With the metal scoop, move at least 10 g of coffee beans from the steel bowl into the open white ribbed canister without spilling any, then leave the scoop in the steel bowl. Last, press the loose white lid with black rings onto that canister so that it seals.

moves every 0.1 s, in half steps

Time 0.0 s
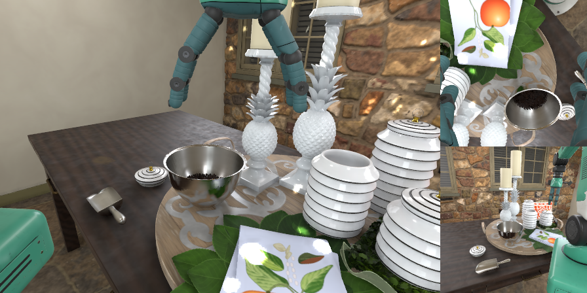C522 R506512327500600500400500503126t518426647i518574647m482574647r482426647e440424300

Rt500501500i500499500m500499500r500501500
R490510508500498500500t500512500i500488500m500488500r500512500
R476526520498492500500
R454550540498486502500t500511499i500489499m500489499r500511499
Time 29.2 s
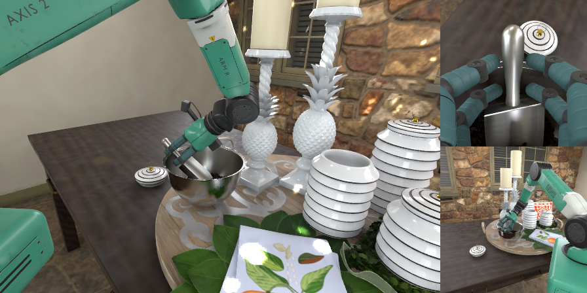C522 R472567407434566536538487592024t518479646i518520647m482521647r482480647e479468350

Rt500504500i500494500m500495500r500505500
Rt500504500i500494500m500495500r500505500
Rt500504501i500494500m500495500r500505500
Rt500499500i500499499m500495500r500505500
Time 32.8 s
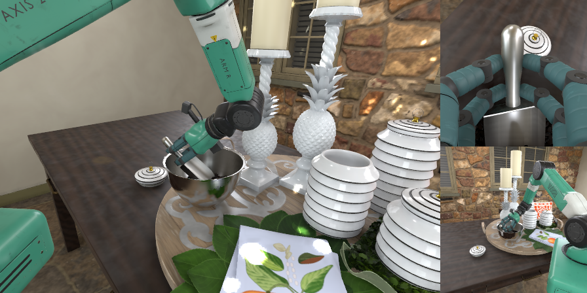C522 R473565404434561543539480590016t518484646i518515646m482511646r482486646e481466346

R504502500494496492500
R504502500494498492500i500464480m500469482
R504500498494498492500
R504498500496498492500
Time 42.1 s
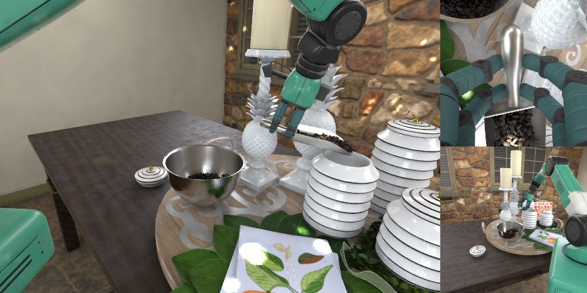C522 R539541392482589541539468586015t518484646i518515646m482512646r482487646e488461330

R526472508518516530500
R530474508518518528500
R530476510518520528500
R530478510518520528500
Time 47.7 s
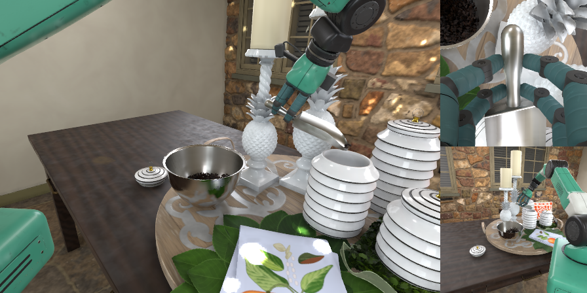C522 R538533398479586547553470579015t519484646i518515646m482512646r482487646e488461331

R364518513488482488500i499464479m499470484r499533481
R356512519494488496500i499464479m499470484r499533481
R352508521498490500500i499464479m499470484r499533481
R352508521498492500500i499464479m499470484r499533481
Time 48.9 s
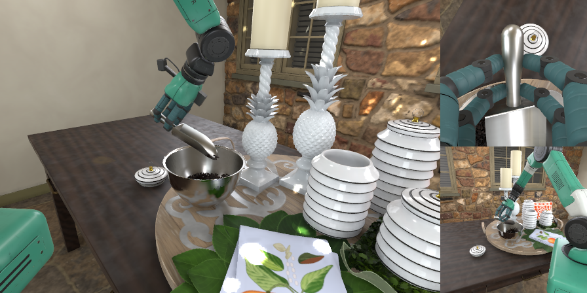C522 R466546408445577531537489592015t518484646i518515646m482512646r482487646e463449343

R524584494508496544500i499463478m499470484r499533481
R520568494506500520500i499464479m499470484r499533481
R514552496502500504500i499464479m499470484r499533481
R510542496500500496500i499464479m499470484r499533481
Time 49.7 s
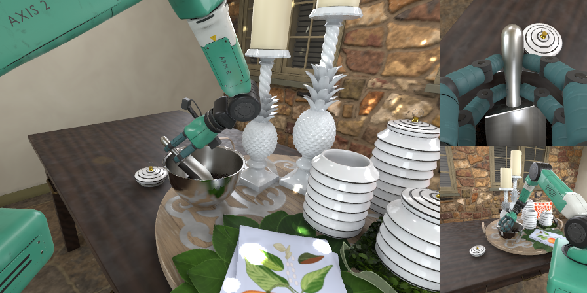C522 R471565407431565533537492593015t518484646i518515646m482512646r482487646e479468350

Ri499463478m499470484r499533481
Ri499463478m499470484r499533481
Ri499463478m499470484r499533481
Ri499463478m499470483r499533481
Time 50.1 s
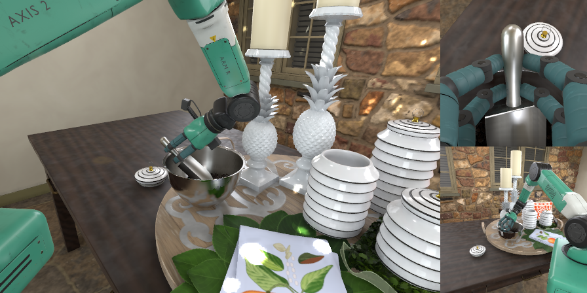C522 R471566407432565532537492593015t518484646i518515646m482512646r482487646e479468350

hold
hold
hold
hold
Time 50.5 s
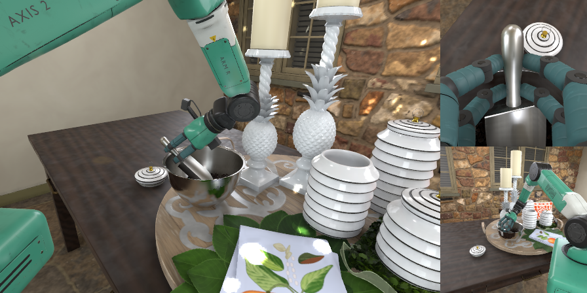C522 R471566407432565532537492593015t518484646i518515646m482512646r482487646e479468350

hold
hold
hold
hold
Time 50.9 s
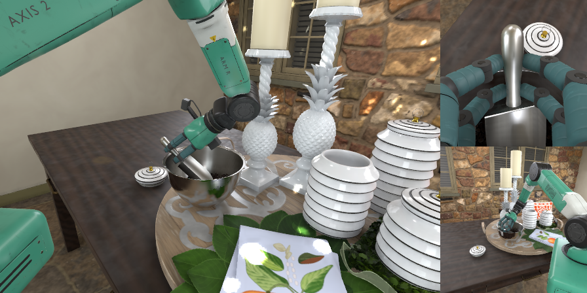C522 R471566407432565533537492593015t518484646i518515646m482512646r482487646e479468350

hold
Rt500521490i499468482m499474486r499529484
Rt500509497i500485495m500488496r500513495
Rt500499500i500501500m500501500r500499500
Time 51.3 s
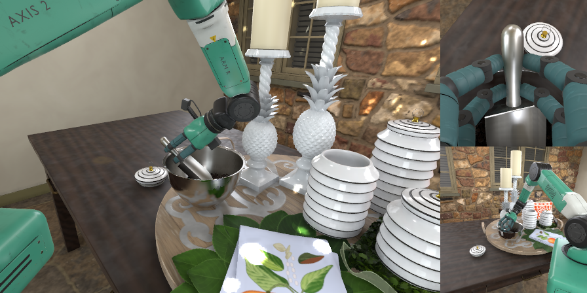C522 R471566407432565533537492593016t518484646i518516646m482512647r482486646e479468350

Rt500497500i500503500m500503500r500497500
Rt500496500i500504500m500504500r500496500
Rt500493500i500507500m500511500r500491500
Ri500506500m500510500
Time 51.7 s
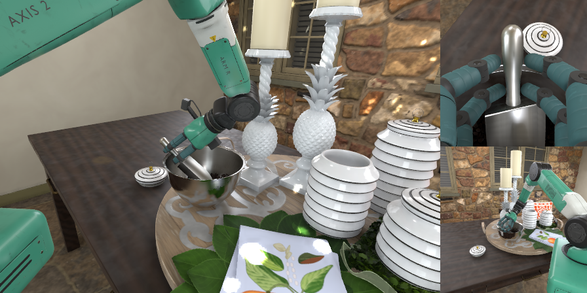C522 R471566407432565532537492593025t518479646i518520647m482517647r482481647e479468350

Rt500497500i500504500m500507500r500494500
Rr500498500
hold
hold
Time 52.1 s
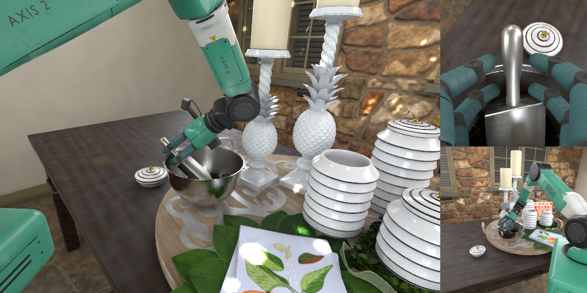C522 R471566407432565532537492593032t518476646i518524647m482524647r482476647e478468350

hold
hold
hold
hold
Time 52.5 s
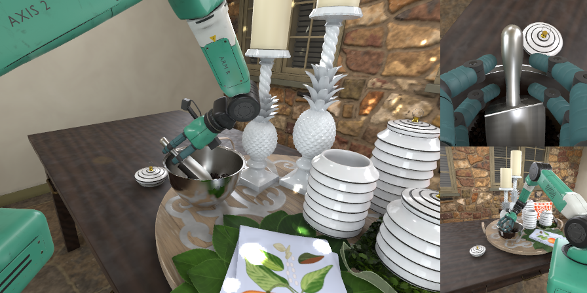C522 R471566407432565532537492593032t518476646i518524647m482524647r482476647e478468350

hold
R508484496t500496501i500504500m500504500r500496500
R518466492
R528438488500500498500t500497500
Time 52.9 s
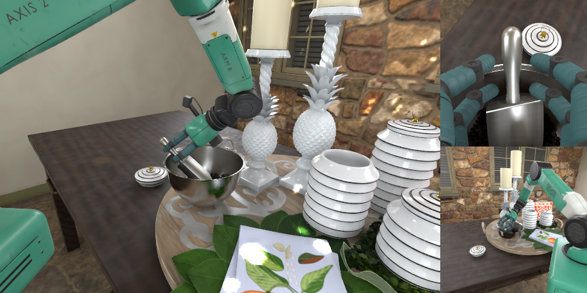C522 R473563406432565533537492593037t518473647i518526647m482526647r482474647e479467349

R526422490502496494500
R504410508502486478500
R472406530502474460500
R440410553504462446500
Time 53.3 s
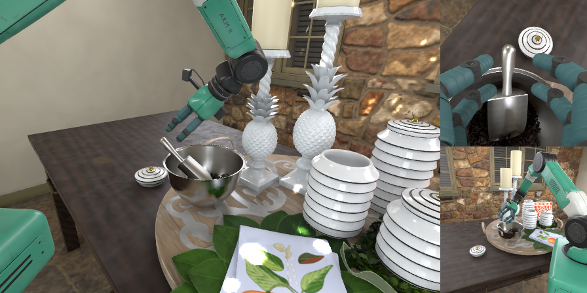C522 R474546407439574528527487595040t518472646i518528647m482528647r482472647e470455345

R427424561505458440500
R423448565505458438500
R421476565503458438500
R421516563503458438500
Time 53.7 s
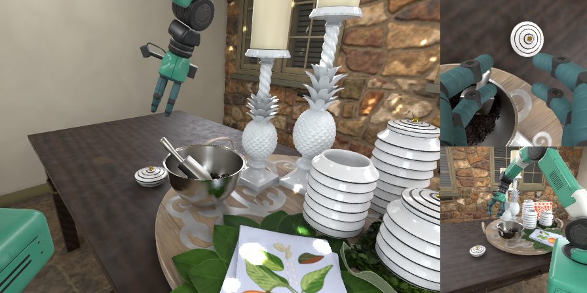C522 R460536419468593516492480598040t518472646i518528647m482528647r482472647e449445348

R423550561503458438500
R426580555505462444500
R432598553506464448500
R436610549506466450500
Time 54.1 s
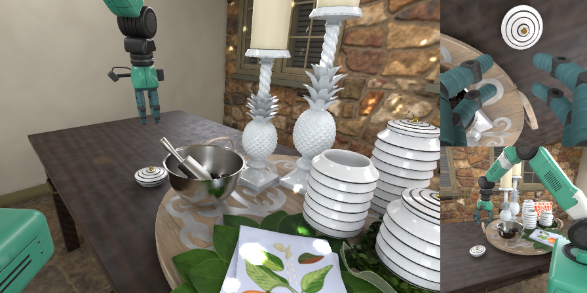C522 R446549430503599515459487590040t518472646i518528647m482528647r482472647e433448357

R438614547504468452500
R452616536504476462500
R466620524502482474500
R486604512502490486500
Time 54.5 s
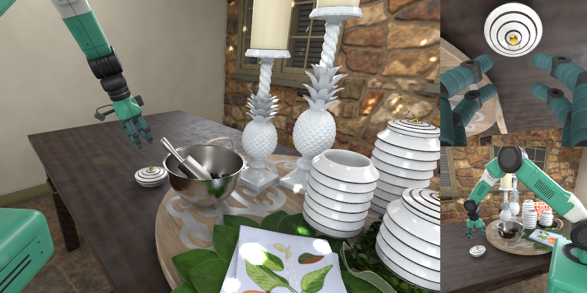C522 R437572438525595520441499581040t518472646i518528647m482528647r482472647e421462370

R496576504
R502542498
hold
hold
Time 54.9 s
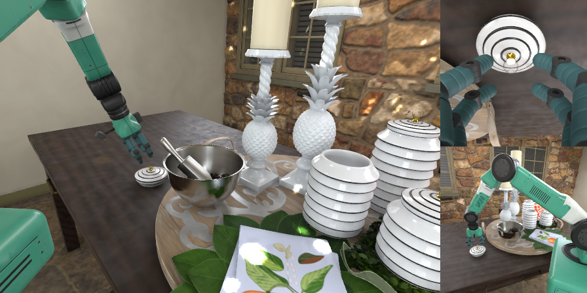C522 R436583438527594521440500580040t518472646i518528647m482528647r482472647e419468374

hold
R500500500
hold
hold
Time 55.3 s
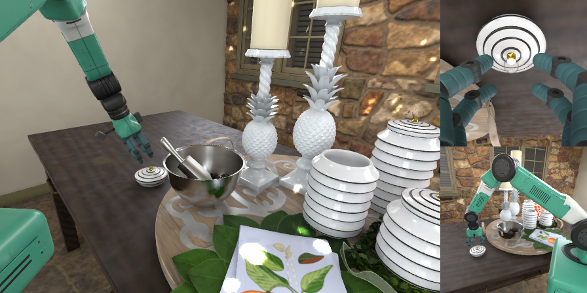C522 R436583438527594521440500580040t518472646i518528647m482528647r482472647e420468374

hold
hold
hold
hold
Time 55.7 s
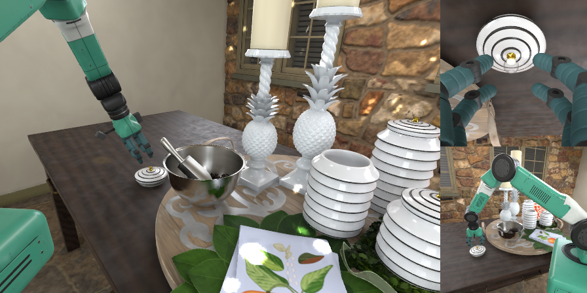C522 R436583438527594521440500580040t518472646i518528647m482528647r482472647e420468374

R504502502
R522518514
R542536528
R544548530
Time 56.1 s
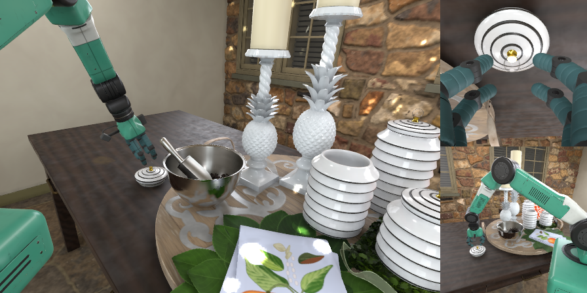C522 R440586441527594521440500580040t518472646i518528647m482528647r482472647e422472377

R534548522
R516538512
R510528508
R504514504
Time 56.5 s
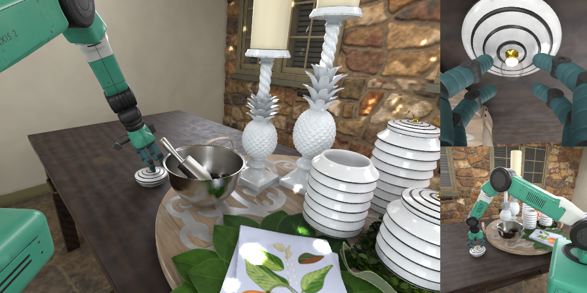C522 R445594444527594521440500580040t518472646i518528647m482528647r482472647e425479380

R502506500
hold
hold
hold
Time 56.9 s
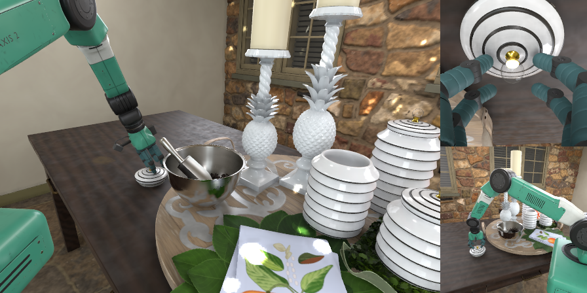C522 R445595444527594521440500580040t518472646i518528647m482528647r482472647e425480381

hold
Rt500505500i500495500m500494500r500505500
hold
Rt500505500i500495500m500494500r500505500
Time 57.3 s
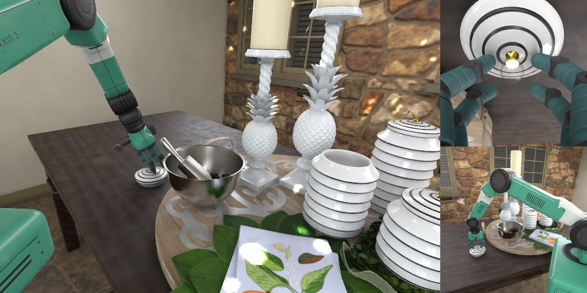C522 R445595444527594521440500580033t518476646i518525647m482524647r482475647e425480381

Rt500505500i500495500m500494500r500505500
Rt500505500i500494500m500494500r500505500
Rt500505500m500494500r500505500
Rt500505500i500494500m500494500r500505500
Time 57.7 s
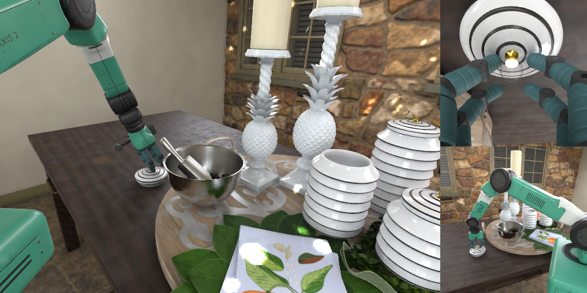C522 R445595444527594521440500580024t518481647i518521647m482518647r482481647e425480380

Rt500505500i500493499m500494499r500505500
Rt500505500m500494499r500505500
Rt500506500i500493499m500494500r500505500
Rt500506500m500495500r500505500
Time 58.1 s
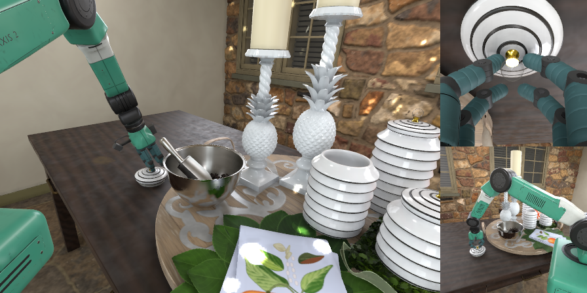C522 R445594444527594521440500580017t518484647i518517647m482511646r482486647e425479380

Rt500507499i500494500m500495500r500505500
Rt500502499i500494500m500495500r500505500
Ri500499500m500496500r500505500
Rr500505500
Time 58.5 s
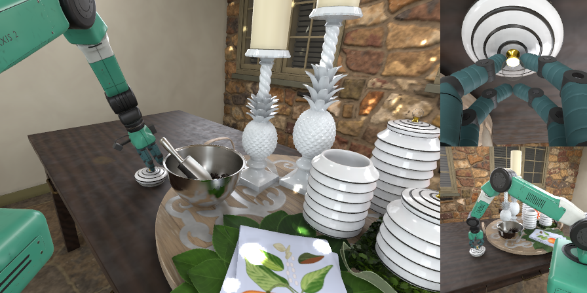C522 R445594444527594521440500580013t518485648i518514647m482506647r482491647e425479380

Rt500509497i500491497m500493497r500507497
Rt500518492i500478490m500480488r500520488
Rt500526487i500467482m500469479r500530480
R498502500t500526486i500465479m500468477r500531478
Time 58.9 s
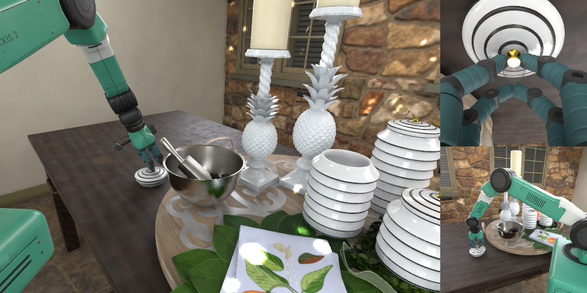C522 R445594444527594521440500580008t518488646i518513646m482504646r482494646e425480380

R498488500m500469478r500531479
R498468502m500469479
R500440502t500522489i500469483m500472482r500527483
R500420500t500524487i500466480m500469479r500530480
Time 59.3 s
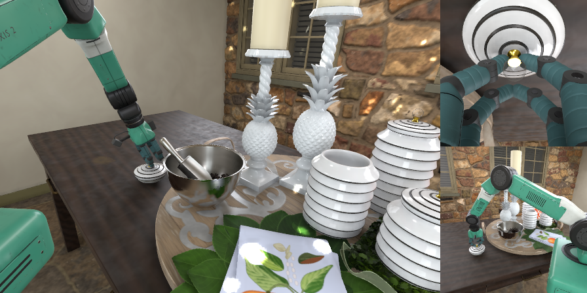C522 R445589444527594521440500580008t518489646i518513646m482504645r482494645e425476379

R500412498
R500418498
R500446500
hold
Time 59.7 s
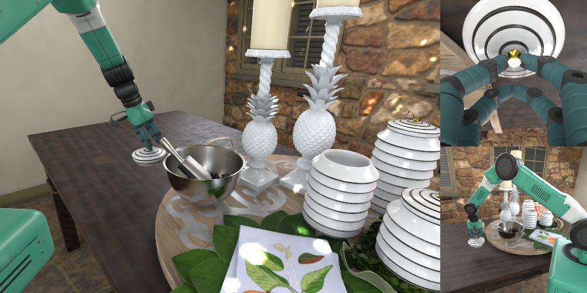C522 R445574444527594521440500580008t518489646i518513646m482504645r482494645e425466373

hold
hold
R500498500
hold
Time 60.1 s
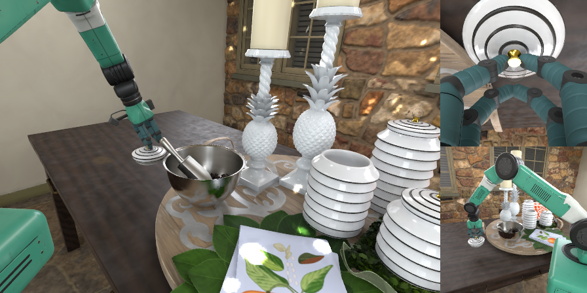C522 R445574444527594521440500580008t518489646i518513646m482504645r482494645e425466373

hold
hold
hold
hold
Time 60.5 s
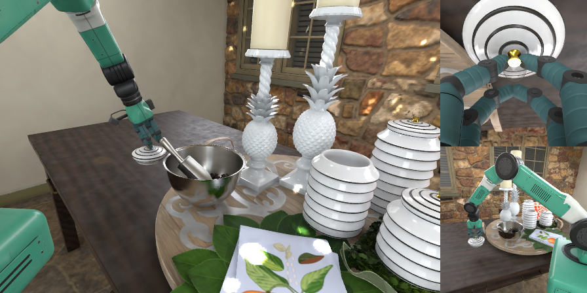C522 R445574444527594521440500580008t518489646i518513646m482504645r482494645e425466373

hold
R500496498
R498476490
R498448480
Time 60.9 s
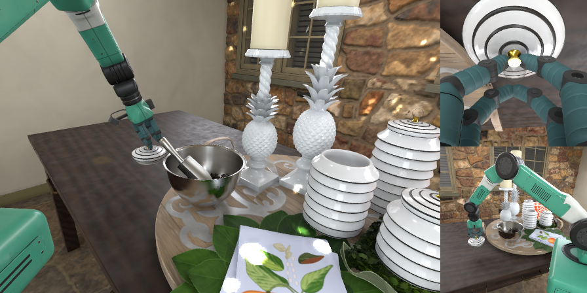C522 R445572444527594521440500580008t518489646i518513646m482504645r482494645e425465372

R496412464
R496388452
R506376448
R522378446498502500500
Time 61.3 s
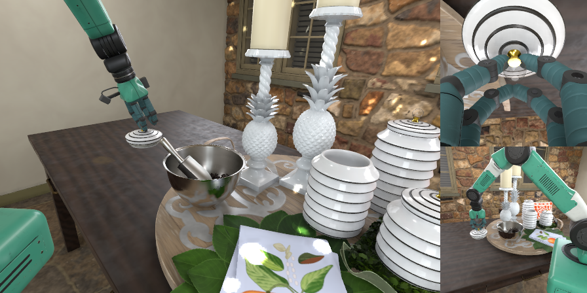C522 R445552435527594521440500580008t518489646i518513646m482504645r482494645e424450360

R546388446
R562396445500502500500
R578404447500504500500
R588410449
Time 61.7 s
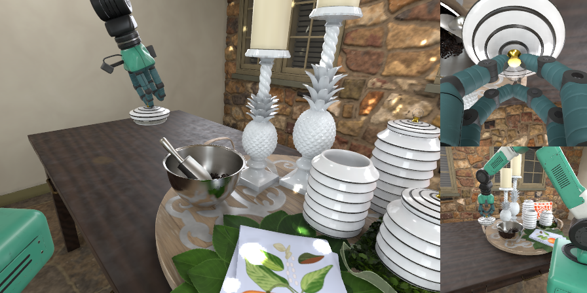C522 R456531425528594521441499581008t518489646i518513646m482504645r482494645e428438345

R594414449
R594414447500504500500
R594416447500504500500
R594420447500504500500
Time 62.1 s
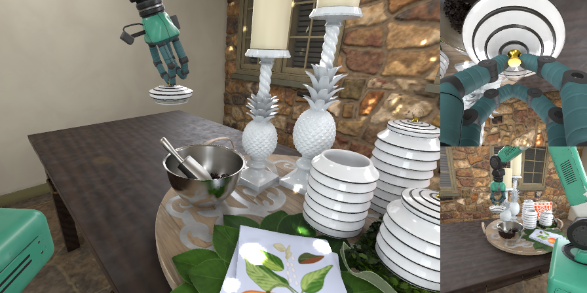C522 R474514414528594520443499582008t518489646i518513646m482504645r482494645e434432333

R600430445t501523488i499465479
R605442441500504500500
R609458439
R615474437500504500500
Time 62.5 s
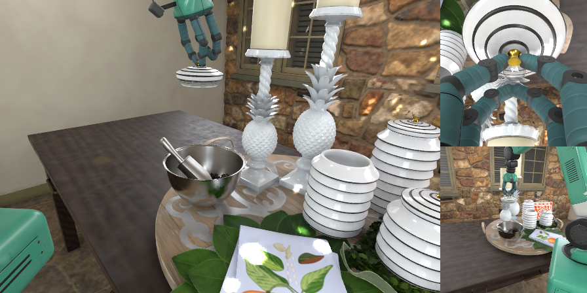C522 R495503403528594520445499583007t519489646i518513646m482504645r482494645e440430326

R615494435500504498500
R615512435498506498500
R611530435
R611542439500504500500
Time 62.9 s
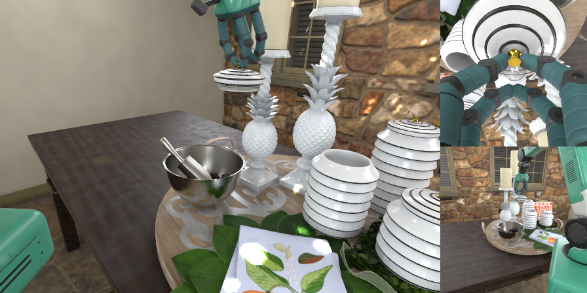C522 R518504390529594518447500585007t519489646i518513646m482504645r482494645e449432323

R607554441500504500500
R603560443
R601566443500504500500
R601564443
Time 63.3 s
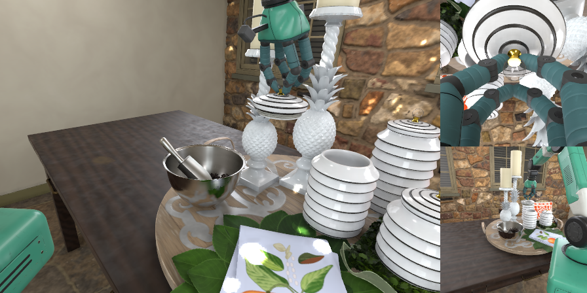C522 R539516378529594518449499586007t519489646i518513646m482504645r482494645e462437323

R602562451500504498500
R602556467
R598546493
R596536513500502500500
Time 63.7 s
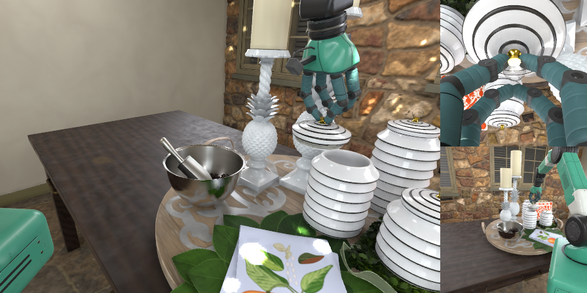C522 R559527372529594518450499587007t519489646i518513646m482504645r482494645e478448324

R588526533
R582522539
R566514537
R548508528
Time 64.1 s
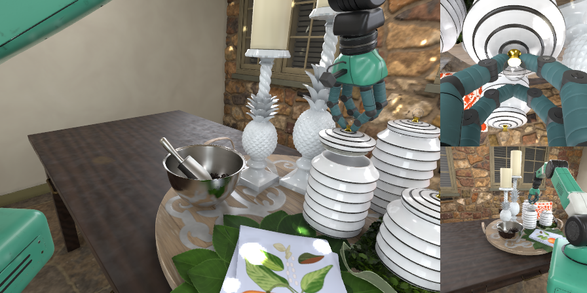C522 R575533378529594517451499587007t519489646i518513646m482504645r482494645e491466331

R526500516
hold
hold
hold
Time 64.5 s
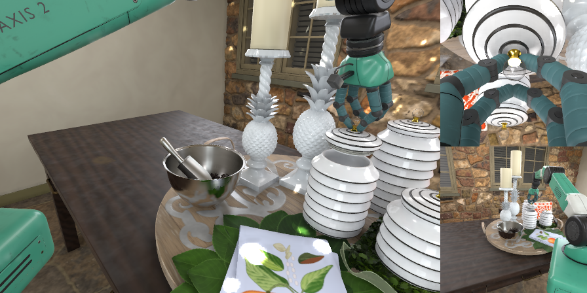C522 R579533380529594517451499587007t519489646i518513646m482504645r482494645e494471333

R496508500500500496500
R494518502502500494500
R494520502
R498516500
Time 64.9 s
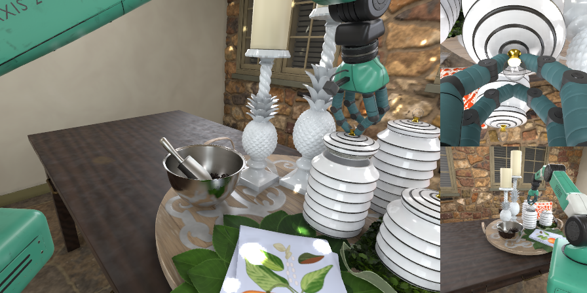C522 R578535381532593518451500587007t519489646i518513646m482504645r482494645e493469332

R500518498t499523488i501465479
R500518500i501465479
R500514500i501465479
R500512500i501465479
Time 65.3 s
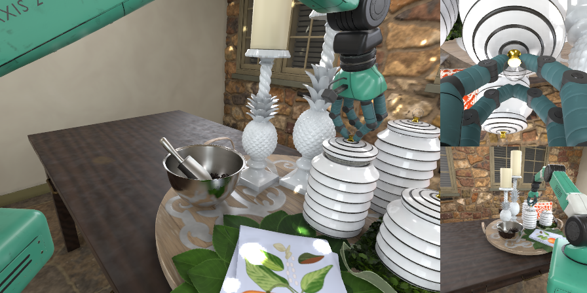C522 R578539381532593518451500587007t518489646i518513646m482504645r482494645e493469332

Ri501465479
Ri501465479
R500502500i501465479
Ri501465479
Ri501465479
R500506500i501465478
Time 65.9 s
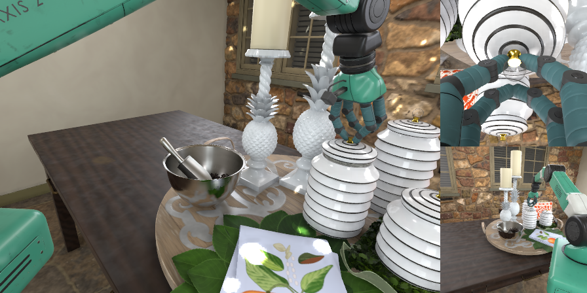C522 R578540380532593518451500587007t518489646i518513646m482504645r482494645e493469332

R500512500i501465478
R502520502i501465479
R504526504
R506526504
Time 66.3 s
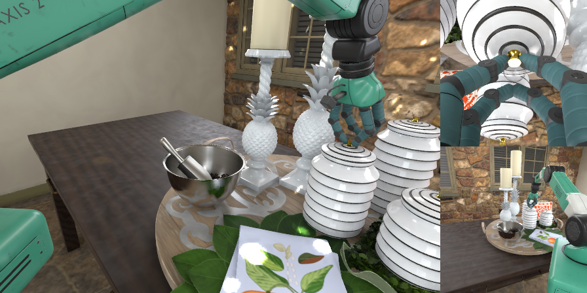C522 R578542380532593518451500587007t518489646i518513646m482504645r482494645e493470333

R504528504
R504530504
Rt501524487i500466480
hold
hold
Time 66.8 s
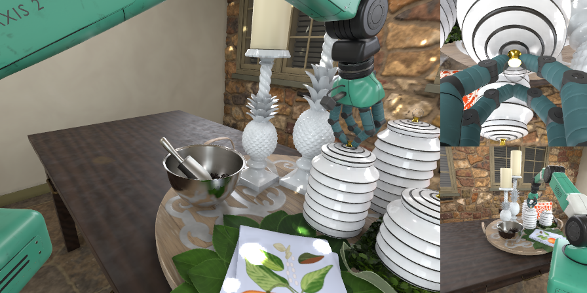C522 R578542380532593518451500587007t518490646i518513646m482504645r482494645e494471333

R504518502
R502510502
R500502500
R500496500
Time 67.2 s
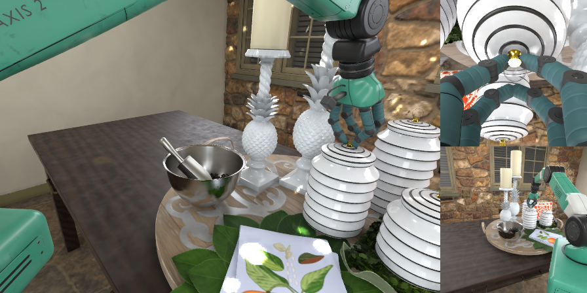C522 R578542380531593518451500587007t518490646i518513646m482504645r482494645e494471333

R500494500
hold
hold
R500496500
R500500500t500518491i500473486m500476485r500524486
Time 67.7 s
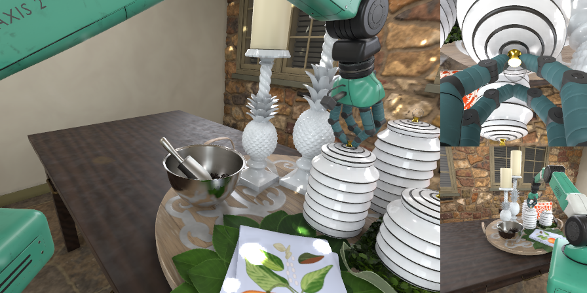C522 R578542381532593518451500587007t518490646i518513646m482504645r482494645e493470333

Rt500506497i500490496m500491496r500509496
Rt500499500i500501500m500501500r500499500
Rt500497500i500503500m500503500r500497500
Rt500495500i500505500m500505500r500496500
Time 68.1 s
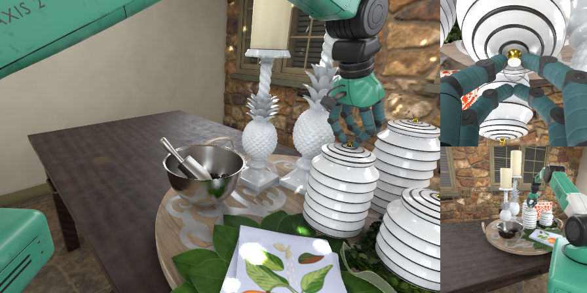C522 R578542381532593518451500587013t518486646i518515646m482507646r482492646e493470333

Rt500484500i500516500m500519500r500483500
Rt500485500i500518500
Rt500492500i500513500r500486501
Ri500501500
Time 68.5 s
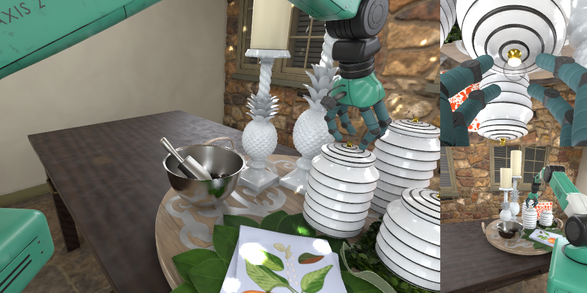C522 R578542381532593518451500587042t518473646i518531646m482524646r482476646e493470333

Ri500496500m500503500
R498498500t500499500i500497500m500504500r500497500
R498490500
R494476498
